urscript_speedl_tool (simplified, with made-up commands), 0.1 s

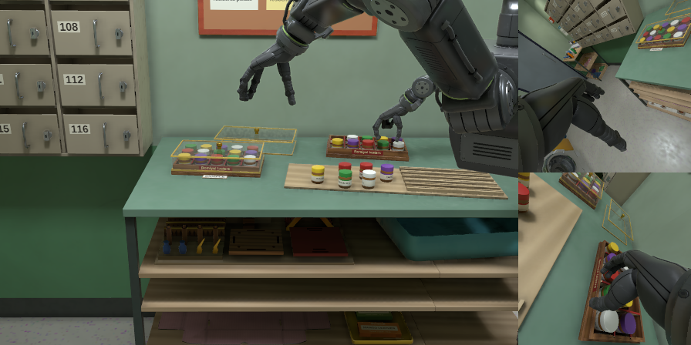R 425 495 1726, 0 100 1, -90 0 43, 47, tips 12 9 105, 20 69 105, 6 69 105, -9 34 55, -18 33 50. L 23 231 1091, 0 100 0, 87 0 -50, 81, tips 13 10 103, 18 -89 104, 3 -90 105, -11 -90 102, -24 -88 86. Base. Camera 581, 0 34 94, 100 -1 0

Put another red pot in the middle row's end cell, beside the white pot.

right: speedl(in_tool([0.257, 0.083, -0.002, 0.00, -0.01, -1.19]), a=5)
right: rq_move(107)
right: set_thumb([0.000, 0.000, 0.000])
right: set_index([0.000, 0.000, 0.000])
right: set_middle([0.000, 0.000, 0.000])
right: set_ring([0.000, 0.000, 0.000])
right: set_little([0.000, 0.000, 0.000])
left: speedl(in_tool([0.000, 0.000, 0.000, 0.00, 0.00, 0.00]), a=5)
left: rq_move(0)
left: set_thumb([0.000, 0.000, 0.000])
left: set_index([0.000, 0.000, 0.000])
left: set_middle([0.000, 0.000, 0.000])
left: set_ring([0.000, 0.000, 0.000])
left: set_little([0.000, 0.000, 0.000])
set_base([0.000, 0.000, 0.00])
